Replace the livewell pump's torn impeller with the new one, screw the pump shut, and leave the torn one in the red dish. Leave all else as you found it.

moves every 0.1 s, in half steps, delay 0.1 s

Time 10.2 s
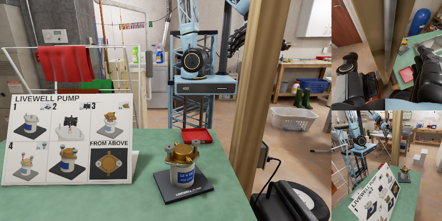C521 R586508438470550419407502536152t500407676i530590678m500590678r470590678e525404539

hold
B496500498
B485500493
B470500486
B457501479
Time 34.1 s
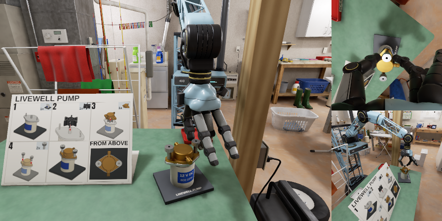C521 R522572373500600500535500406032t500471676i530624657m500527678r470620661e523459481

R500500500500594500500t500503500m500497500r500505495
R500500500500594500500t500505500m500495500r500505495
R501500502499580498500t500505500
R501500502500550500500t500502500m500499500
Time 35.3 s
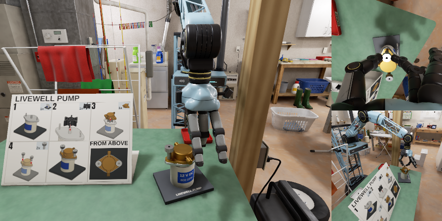C521 R522572373500600500534500406021t500477675i530611667m500521677r470610669e522460481

R498500501500404500500i500492505r500498501
R498500501500406500500i500492505
R500500500500406500500i500492504
R498500501500406500500
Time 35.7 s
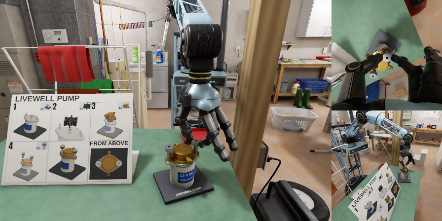C521 R522572373500600500581500442021t500477675i530603673m500521677r470604673e517461481

R500500500500404500500
R498500501500404500500i500497501
R500500500500406500500e465514503
R500500500500406500500
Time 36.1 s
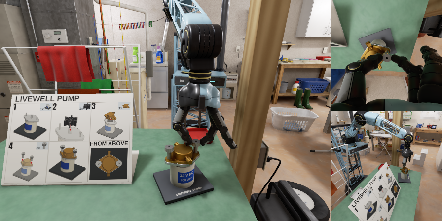C521 R522572373500600500600500506021t500477675i530596675m500521678r470603674e511463481

R498502501500406500500
R498502501500406500500
R498500501500406500500
R498502501500404500500
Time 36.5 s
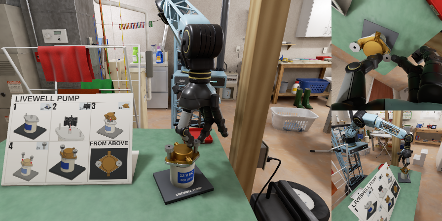C521 R522572373500600500568500573021t500477676i530595676m500521678r470603674e503467482

R498502501500420500500t500504499m500493498r500503498
R498500501500450500500t500501500m500499500r500501500
R499500503500478500500t500499500m500501500
hold
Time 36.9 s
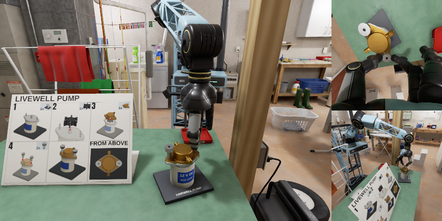C521 R522572373500600500528500596022t500477676i530595676m500522678r470602674e501469482

R500502500t500499500m500501500r500500501
Rm500502500r500498501
Rt500496500i500504498m500504500r500501500
Rr500501500
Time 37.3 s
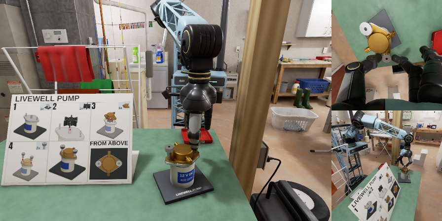C521 R521572373500600500525500597025t500475676i530595676m500523678r470602674e500469482

Ri500508496m500502500r500505497
R500498500500510500500i500516491r500512492
R501498502500544500500i500519488r500512492
R501498502500578500500i500517488r500516488
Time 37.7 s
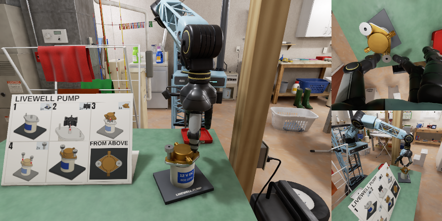C521 R521572373500600500531500595031t500471676i530608669m500526678r470609670e501468482

R502500499500594500500i500511492e522488499
R500500500500596500500i500507494r500507494
R498500501500594500500i500504497r500505496
R500498500500594500500i500503498
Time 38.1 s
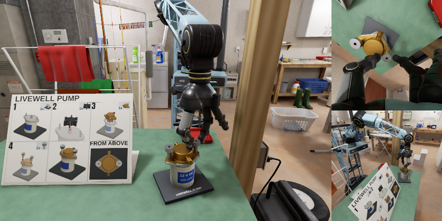C521 R521572373500600500578500563032t500471676i530622659m500526678r470621660e505466482

R502498499500594500500
R500500500500594500500
R500500500500594500500
R501498502500594500500
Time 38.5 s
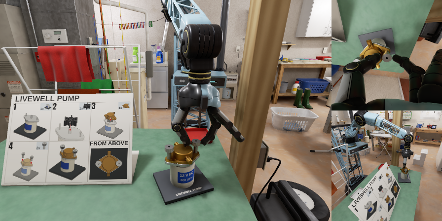C521 R521572373500600500600500492032t500471676i530624657m500526678r470624657e513462481

R500498500500594500500
R500500500500594500500
R500500500500594500500
R500500500500594500500
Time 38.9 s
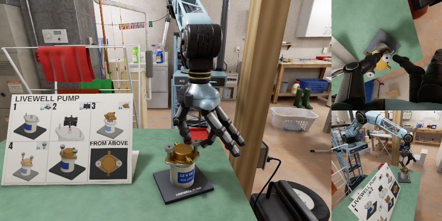C521 R522572373500600500578500438032t500471676i530624658m500526678r470624657e517460481

R500498500500594500500
R500498500500596500500
R500500500500596500500e524494498
R501500502500594500500t500503500m500498500
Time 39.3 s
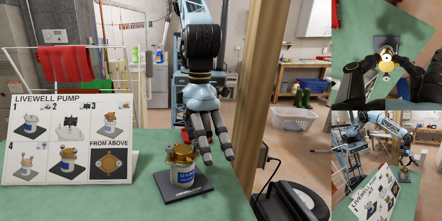C521 R522572373500600500513500401032t500471676i530624658m500526678r470624657e525459480

R498500501500594500500t500506500m500496500
R500500500500584500500m500496500
R502500499500556500500t500504500m500496500
R500500500500516500500t500502499m500497499r500499501
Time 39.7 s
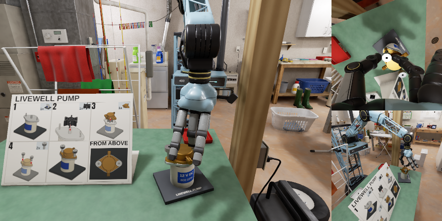C521 R522572373500600500452500412024t500475676i530624658m500523678r470624657e530458480

R500500500500462500500t500505498i500497502m500492498r500496503
R500500500500424500500t500509497i500493506m500488496r500493506
R498500501500406500500i500491508r500493506
R498500501500404500500t500510497i500493506m500488496r500492506
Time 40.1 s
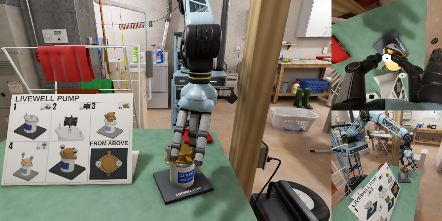C521 R522572373500600500472500404022t500476676i530618662m500521678r470621660e528458480

R498500501500404500500i500494504r500492506
R498498501500406500500t500509497i500495503r500492506
R500498500500406500500i500497502r500492505
R500500500500404500500i500501499r500493505
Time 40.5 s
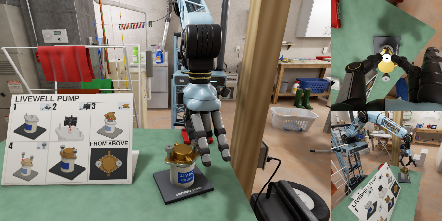C521 R522572373500600500547500412021t500477676i530606672m500521678r470611668e520460481

R498500501500404500500
R498500501500406500500i500503498r500497502
R498500501500406500500r500502499
R500500500500406500500
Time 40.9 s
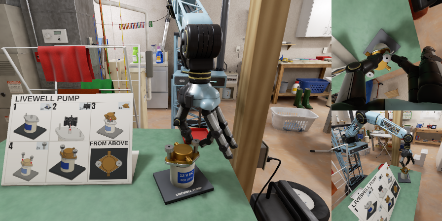C521 R522572373500600500589500453021t500477676i530603673m500521678r470605672e516461481

R500500500500406500500r500502499e465516503
R500500500500406500500
R498500501500404500500r500500499
R500500500498404501500
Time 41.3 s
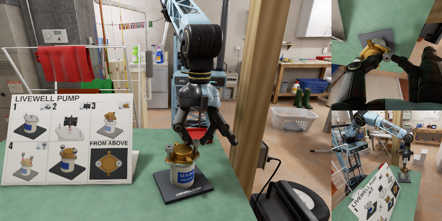C521 R522572373500600500596500527021t500477676i530604673m500521678r470607671e508464482

R500500500498406501500
R498500501500406500500
R500500500500406500500
R498500501500414500500t500505498i500502499m500492497r500504498
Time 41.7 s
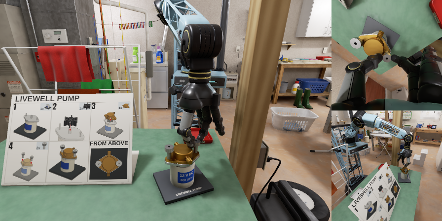C521 R522572373500600500564500577021t500477676i530605673m500521678r470602674e504467482

R499500503500444500500t500501500i500501500m500498500r500502499
R500500500500472500500t500499500m500501500r500501500
R500500500
Rm500501500
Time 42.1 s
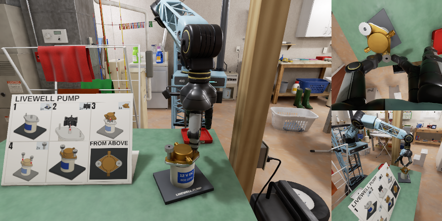C521 R522572373500600500525500597023t500476676i530605673m500522678r470603673e500469482

Rt500499500m500501500
Rt500496500i500504497m500504500r500504498
Rt500495500
R500500500500524500500i500506496r500505497
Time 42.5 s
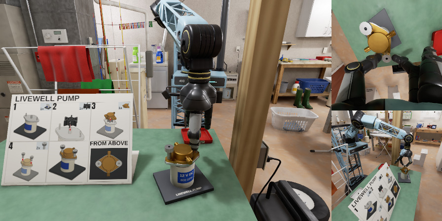C521 R522572373500600500525500597030t500473676i530604673m500526678r470606672e500469482

R500500500500560500500t500498500i500511493r500511493
R500498500500586500500i500516488r500509494e521486500
R503498501500594500500i500511492
R501500502500596500500i500509493r500506495
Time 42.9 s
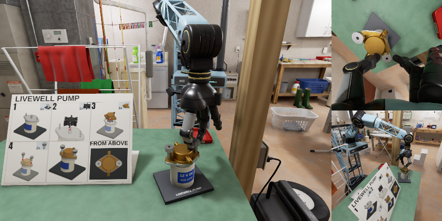C521 R522572373500600500570500571033t500471676i530617664m500527678r470615666e504466482

R500500500500596500500i500507494r500508493
R500498500500594500500i500505495r500508493
R498498501500594500500r500506495
R500500500500594500500i500504496
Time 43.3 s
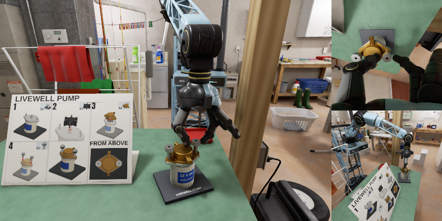C521 R522572373500600500598500519033t500471676i530621660m500527678r470622659e509464482

R500500500500594500500i500503497r500501499
R500498500500594500500i500503497
R501498502500594500500e524492498
R501500502500594500500i500503497r500503497
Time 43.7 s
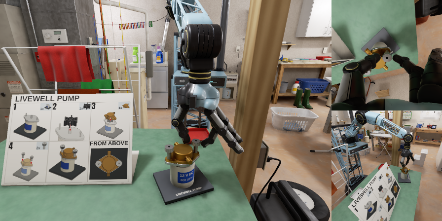C521 R521572373500600500588500453033t500471676i530619662m500527678r470622659e515461481

R500500500500594500500i500503497
R502498499499596498500i500503497
R502498499499596498500i500503497
R498500501500594500500i500505496
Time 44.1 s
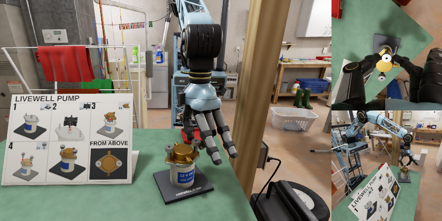C521 R522572373500600500531500405033t500471676i530616664m500527678r470622659e522459481

R500500500502594499500t500501500i500509492r500503497
R500500500500594500500t500504500m500496500
R500500500500594500500t500506500m500495500
R501500502500574500500m500495500r500503497
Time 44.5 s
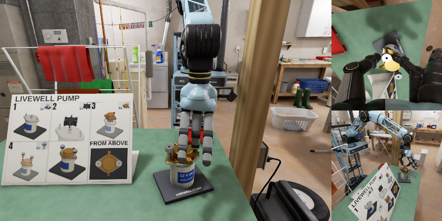C521 R521572373500600500473500404029t500473676i530620661m500525678r470622660e527459480

R500500500500542500500t500502500i500504496m500498500
R500500500500494500500t500504499i500503498m500494498r500502498
R500500500500444500500t500507497i500499501m500489496r500498502
R498500501500414500500t500508497i500494504m500487495r500494505
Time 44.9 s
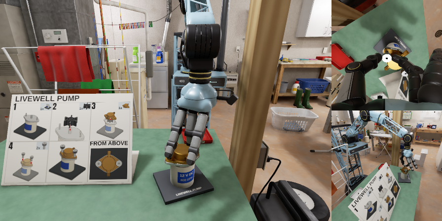C521 R522572373500600500463500407022t500476676i530621660m500522678r470620661e529458480

R498500501500404500500t500508497i500492506m500488496r500492506
R498498501500404500500t500508497i500492506m500488496r500492506
R498498501500404500500i500492505r500494504
R498498501500406500500i500492505r500494504
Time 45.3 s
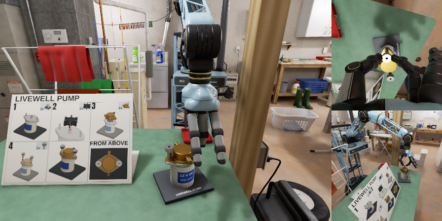C521 R522572373500600500530500405021t500477675i530611668m500521677r470611668e523459481

R498498501500406500500i500492505r500495503
R500498500500406500500i500492505m500487496r500495503
R498498501500406500500i500492504r500496502e463510503
R500500500500406500500r500496502
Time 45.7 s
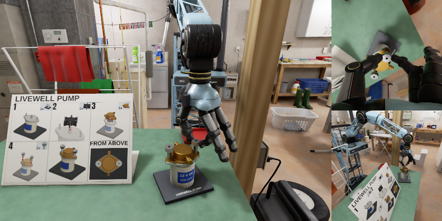C521 R522572373500600500578500438021t500477675i530602673m500521677r470605671e518460481

R498500501500404500500i500496502r500496502
R498500501500404500500i500496502r500495502
R500500500500406500500
R500500500500406500500r500496502
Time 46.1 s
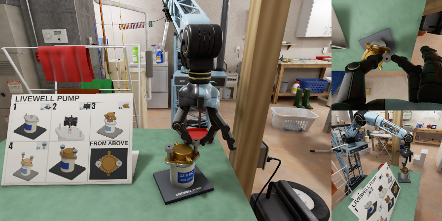C521 R522572373500600500600500501021t500477675i530596676m500521678r470600674e511463482

R500500500498406501500r500496502
R498500501500406500500
R498500501500406500500
R500500500500404500500
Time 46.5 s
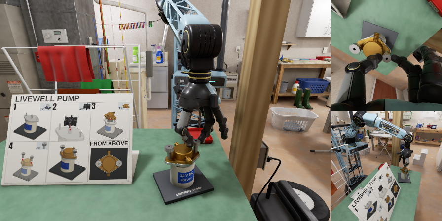C521 R522572373500600500572500570021t500477675i530595676m500521678r470595676e504466482

R500500500500404500500m500488496
R498500501500426500500t500504499m500494498
R500500500500458500500t500501500m500501500e482512501
R500500500498482501500t500499500
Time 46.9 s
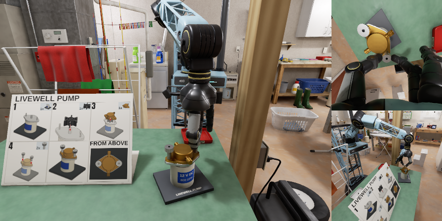C521 R522572373500600500528500596022t500476676i530595676m500522678r470595676e500469482

Rm500501500
R501500502500500500500t500499500
Rt500498500m500501500
Rt500497500m500503500
R500500500500506500500t500497500
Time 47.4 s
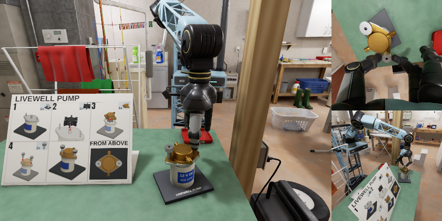C521 R522572373500600500525500597025t500475676i530595676m500523678r470595676e499469482

R500500500500538500500i500510495r500510495
R500500500500572500500i500517491r500517491
R500498500500592500500i500517490m500501500r500519489
R500498500500596500500i500515490r500515490
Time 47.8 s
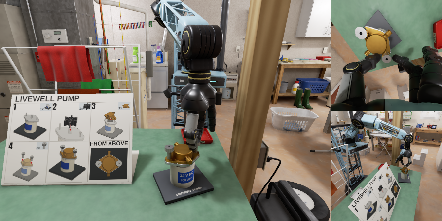C521 R522572373500600500556500583031t500472676i530608670m500526678r470608670e503467482

R500498500500596500500i500511491r500509493
R500500500500594500500i500510492r500506495
R500498500500594500500i500505496r500505496
R501498502500594500500
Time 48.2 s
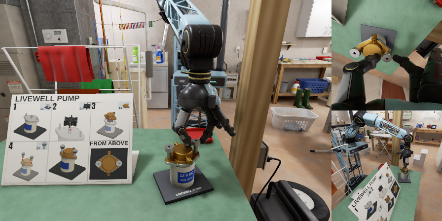C521 R521572373500600500596500529031t500472676i530620661m500526678r470618663e509464482

R501500502500594500500i500503497r500505496
R502500499500594500500i500502498r500503497
R500498500500594500500r500502498
R500498500500594500500r500503497e524492498
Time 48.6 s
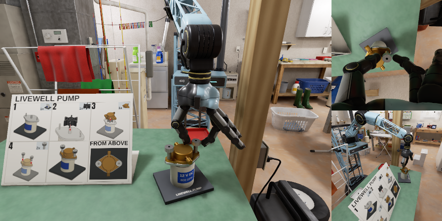C521 R522572373500600500596500470031t500472676i530624658m500526678r470623659e514462481

R500500500500594500500
R500500500500594500500
R500500500500594500500
R501498502500594500500
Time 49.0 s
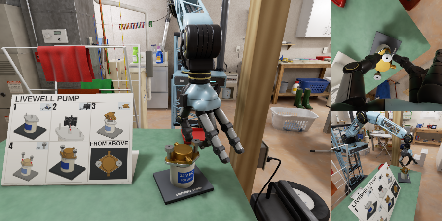C521 R521572373500600500549501413031t500472676i530624657m500526678r470622659e521460481

R500498500500596500500
R500500500500596500500t500501500m500499500r500503498
R502500499500594500500t500505500m500495500
R500500500500588500500
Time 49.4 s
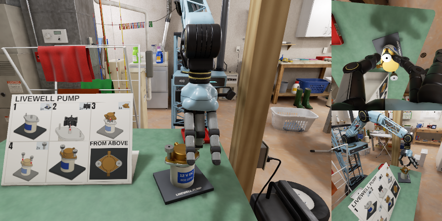C521 R521572373500600501482501402031t500472676i530624657m500526678r470623658e528459480

R500498500500562500500t500505500m500495500
Rt500502499m500497499
R500500500500472500500t500504498i500495504m500492497r500495504
R500500500500430500500t500507497i500493506m500488495r500493506
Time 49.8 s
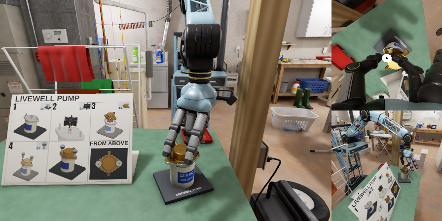C521 R522572373500600501449500414024t500475676i530624657m500522678r470624657e531458480

R498500501500408500500i500492506r500492506
R501500502500404500500t500508497i500492506m500488496r500492506
R499498503500404500500t500508498i500492506r500492506
R498498501500404500500i500492505r500492505
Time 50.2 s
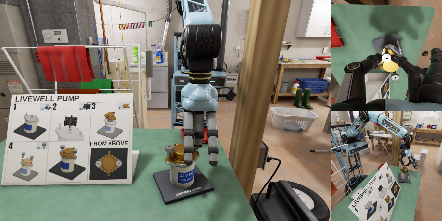C521 R522572373500600501512501401021t500476675i530615665m500521677r470615665e524459480

R498498501500406500500i500492505r500492505
R500500500500406500500i500492505r500492505
R500500500500406500500i500492505r500492505e461510504
R498500501500406500500i500492505r500492504
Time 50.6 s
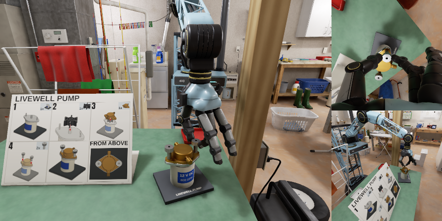C521 R522572373499600500572501430021t500477675i530605671m500521677r470605671e517460481

R498500501500406500500i500493504r500491504
R501500502500404500500
R500500500500404500500
R498500501500406500500
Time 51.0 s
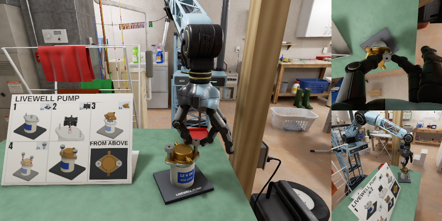C521 R522572373500600500600500491021t500477675i530597676m500521677r470596675e511463482

R498500501500406500500
R498500501500406500500
R498500501500404500500
R498500501500404500500
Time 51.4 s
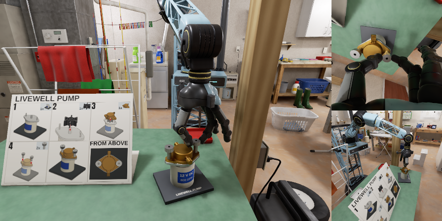C521 R522572373500600500583500555021t500477675i530597676m500521677r470595676e505465482

R500500500500406500500
R500500500500412500500t500505498m500491497
R498500501500438500500t500502499m500497499
R498500501500468500500t500499500m500501500
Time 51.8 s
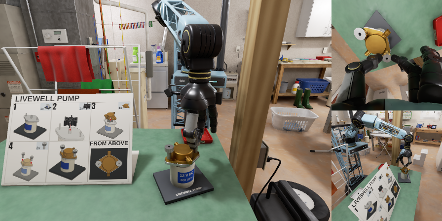C521 R522572373500600500533500594022t500476675i530597676m500521677r470595676e500469482

R500500500500488500500
Rm500501500
Rt500499500m500501500
Rt500497500i500502499m500503500r500502499
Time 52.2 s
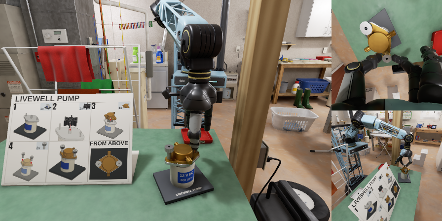C521 R522572373500600500525500597025t500475676i530597676m500523678r470595676e500469482

R501500502500508500500t500496500
R500500500500538500500t500497500i500503498r500504498e505496502
R500500500500572500500i500514492r500515492
R500500500500592500500i500516490r500519489
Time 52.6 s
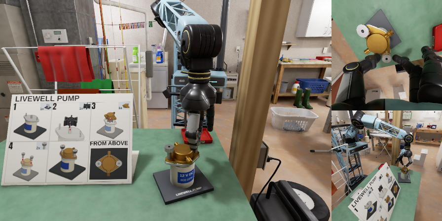C521 R521572373500600500548500587031t500472676i530602673m500526678r470601673e501468482

R501498502500596500500i500519487
R501498502500596500500i500513490r500512492
R500500500500594500500i500510492m500501500r500509493
R500500500500594500500r500507494
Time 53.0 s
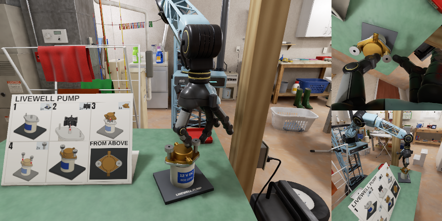C521 R522572373500600500590500545031t500471676i530620661m500526678r470619662e506465482

R500500500500594500500r500505496
R500498500500594500500i500501499
R502498499500594500500e524492498
R500498500500594500500
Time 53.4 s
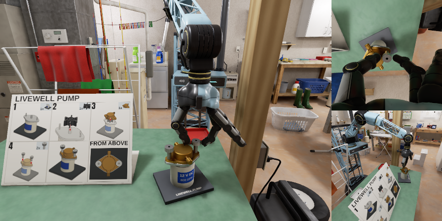C521 R522572373500600500598500479032t500471676i530624658m500527678r470625657e512462482

R500500500500594500500
R500500500500594500500
R501500502500594500500
R498498501500596500500
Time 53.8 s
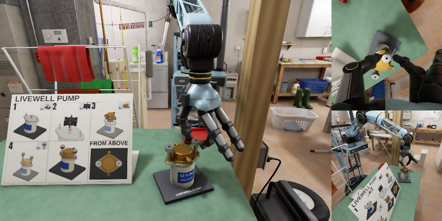C521 R522572373500600500563500422032t500471676i530624657m500527678r470625657e518460481

R500498500500594500500
R502500499500594500500
R502500499499594498500t500501500m500499500
R500500500499594498500t500505500m500496500
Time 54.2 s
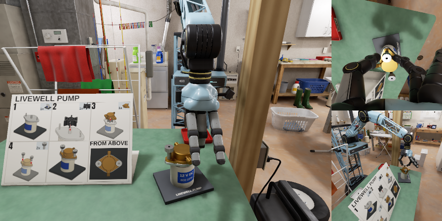C521 R522572373500600500491500400032t500471676i530624657m500527678r470625657e526459480

R499500503500590500500
R501500502500562500500t500504500m500496500
Rt500500501m500499500
R498498501500472500500t500503499i500498501m500495499r500499501
